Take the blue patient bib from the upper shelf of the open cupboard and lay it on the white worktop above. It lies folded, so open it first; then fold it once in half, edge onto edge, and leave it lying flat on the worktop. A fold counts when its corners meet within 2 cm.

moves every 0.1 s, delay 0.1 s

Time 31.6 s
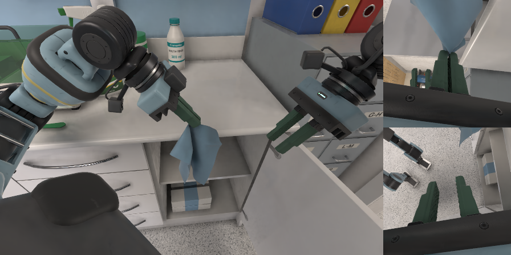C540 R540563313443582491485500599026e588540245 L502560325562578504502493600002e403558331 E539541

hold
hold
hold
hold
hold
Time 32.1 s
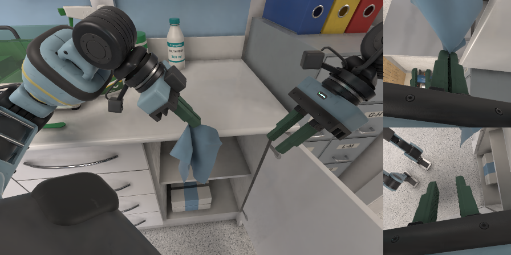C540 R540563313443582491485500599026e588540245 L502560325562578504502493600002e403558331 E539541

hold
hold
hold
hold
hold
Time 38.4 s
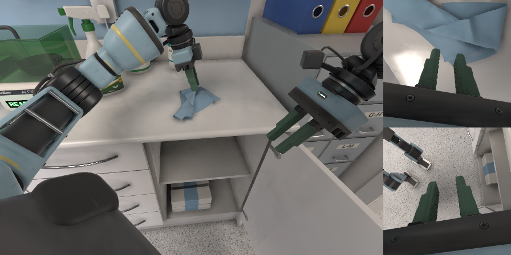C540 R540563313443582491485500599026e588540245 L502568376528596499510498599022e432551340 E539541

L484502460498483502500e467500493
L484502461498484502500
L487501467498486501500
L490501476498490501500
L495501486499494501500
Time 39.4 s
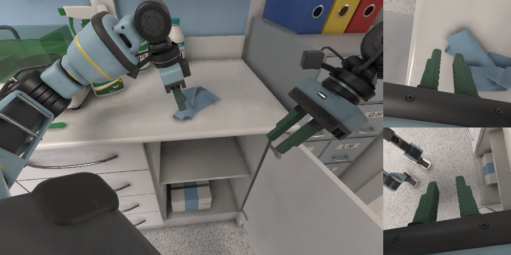C540 R540563313443582491485500599026e588540245 L492571354520598505480499598018e414551336 E539541

L497520498501504512500e508495503
L497518499501503509500e505495502
L498516499501501505500e500499500
L499514499e497500499
L500512500500500501500e496500499
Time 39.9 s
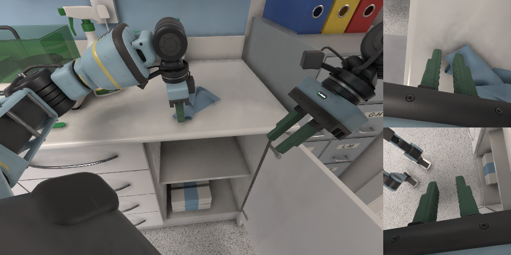C540 R540563313443582491485500599026e588540245 L491580353505600506485494599018e417550337 E539541

L500507500e499498500
hold
L500502500
hold
L500502500500500500494
L500503500
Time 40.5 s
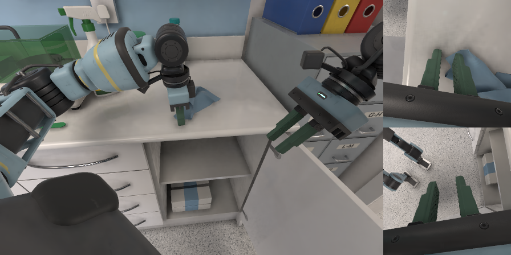C540 R540563313443582491485500599026e588540245 L491582353505600507485494599018e416549337 E539541

L500504500
hold
L500504500499500500495
L500505500
L500505499499500500503
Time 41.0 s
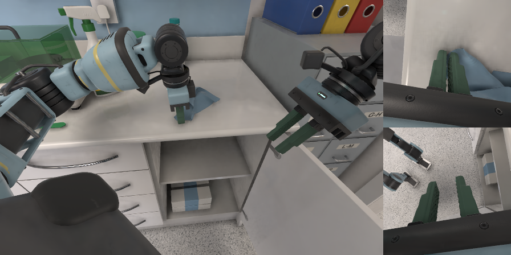C540 R540563313443582491485500599026e588540245 L491582354505600507485494599005e416549337 E539541

hold
L500505499499501500495
hold
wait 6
L500501499
L500494498
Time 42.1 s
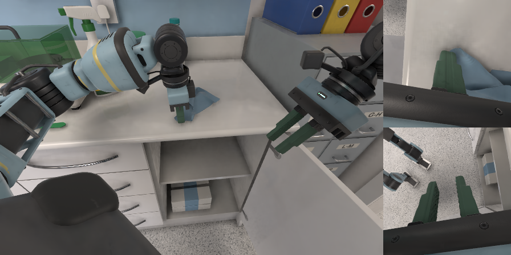C540 R540563313443582491485500599026e588540245 L491582354506600507486493599000e416550337 E539541

L500487498
L500483498
L500487498
hold
hold
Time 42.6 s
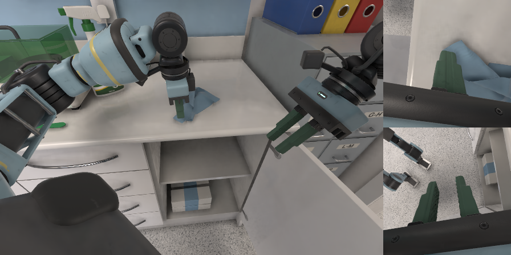C540 R540563313443582491485500599026e588540245 L491577353505600507486494599000e417548337 E539541

L500500500
hold
R499500503500503500474 L500500500500500499500
R496501508501506501500 L501501500500500495500
R493502513501510502500 L502502500500501491500
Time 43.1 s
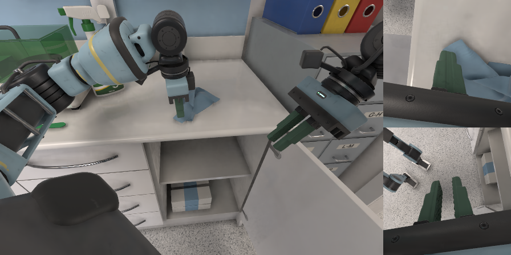C540 R540563314443582493488500599009e588540245 L491576353507600506486495599000e417548337 E539541

R491503518501515503500 L502503499500502487500
R490503522502518504500 L502503499500502484500
R489503523503518504500 L502503499500502483500
R489503523503518504500 L503503499500502484500
R490503523502519504500 L503502499500502484500
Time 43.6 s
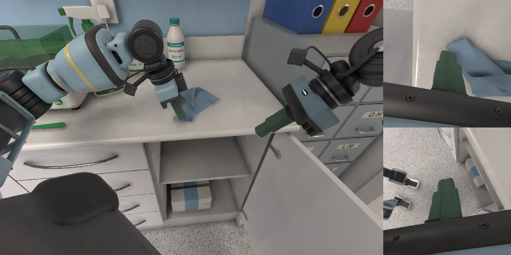C540 R535565325438578513517497599000e588543245 L493578352532594506488498599000e405549333 E539541

R491503523502519504500 L502503499500502486500
R490503523503518504500 L501506499500501489500
R490503523503518504500 L500509499500501494500
R491503523502518504500 L500510500
R491503523502518504500 L504508499500499499500
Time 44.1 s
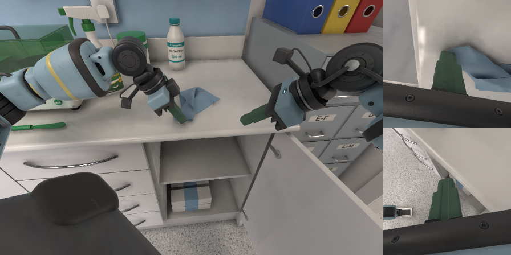C540 R529566337441572537549495587000e588545246 L493581351550587505491500600000e395549327 E539541

R491503523503519504500 L510506497500497500500
R492503523503519504500 L515506494499496501500
R493503523502518504500e493494505 L518506493499496501500
R493503523502518504500 L518506493499496501500
R492502522502518504500 L517506493499497501500
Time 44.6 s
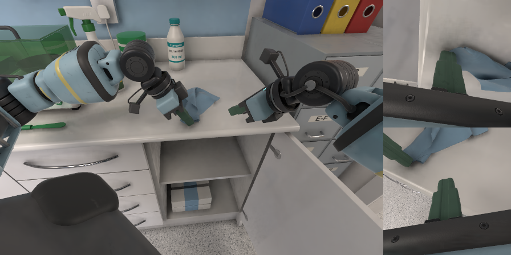C540 R525568349452566558576497565000e585545248 L500581350550586509485499599000e398551329 E539541

R494502520502517504500 L513506495499498501500
R495502515502513503500
R497502509501508502500 L502506499499499501500
L501506499
R501500502
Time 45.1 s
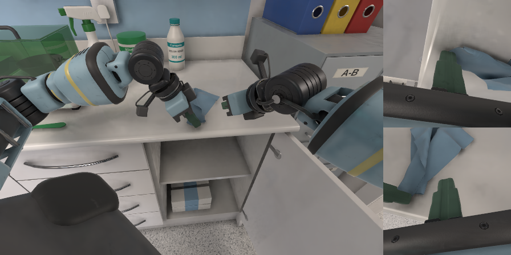C540 R522569357463562570589501546000e580543251 L504581348550586510482499598000e403553331 E539541

R501500501
hold
R497502503501500500500
R491506509502500501500
R483512516503499502500
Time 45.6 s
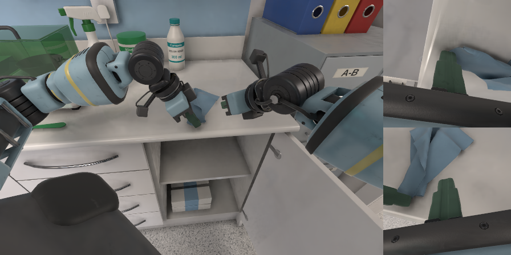C540 R521569358463561570589500546000e579543252 L504581348550586510482499598000e403553331 E539541

R477516523504499502500
R478516522505499502500
R484514516
R492512509502500501500
R496511504
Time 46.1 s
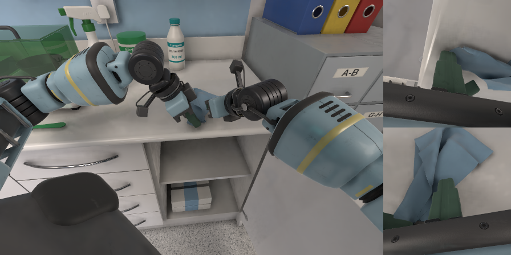C540 R511576367460555573588500548000e567549257 L504581348550586510482499598000e403553331 E539541

R499511502
R500512501
R500511500
hold
hold
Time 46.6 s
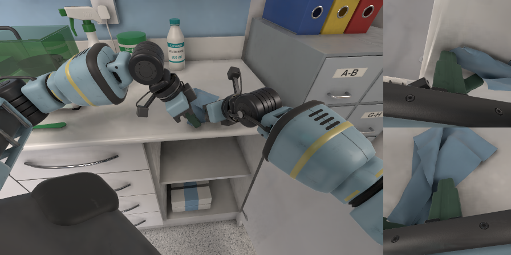C540 R510579368460553575588500548000e565552257 L504581348550586510482499598000e403553332 E539541

hold
R508510500497498499500
R515510500497497499500
R521509500497497499500
R523509500497497499500
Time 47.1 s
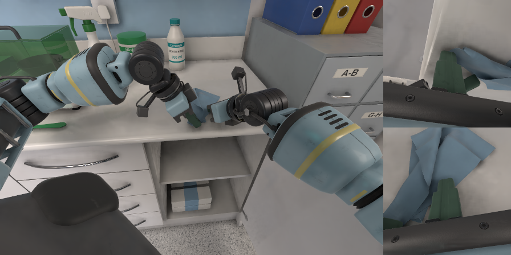C540 R513579368457553573586500551000e567553257 L504581348550586510482499598000e403553332 E539541

R524508501497497499500
R522508500498496499500
R522507500498496498500
R522507500498496498500
R522506500497497499500
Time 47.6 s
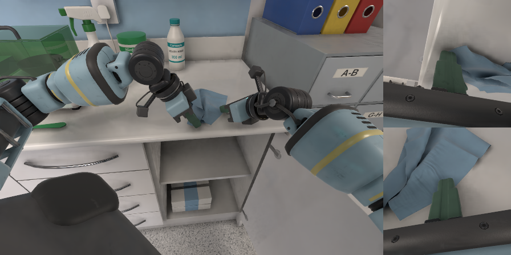C540 R524579368453554569582500557000e570554255 L504581348550586510482499598000e403553332 E539541

R519506500498497499500
R513506500498498499500
hold
hold
hold
